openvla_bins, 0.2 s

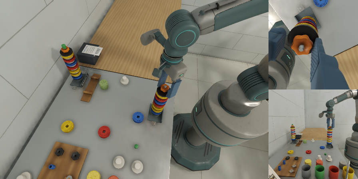R 114 -20 586, -4 55 83, -50 -73 46, 47. Camera 714, 4 -55 -83

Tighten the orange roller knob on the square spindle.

123 131 126 131 85 62 134
